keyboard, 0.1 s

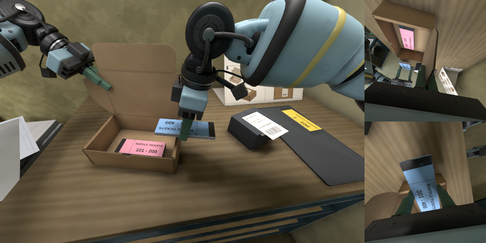R 7 229 252, -18 98 1, -12 -1 -99, 55. L -225 168 372, 70 71 -8, 12 -1 99, 3. Base. Head -1 40. Camera 353, 0 64 77, 100 0 0

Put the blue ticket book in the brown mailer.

R> a22 f1 w3 x9 L> x3
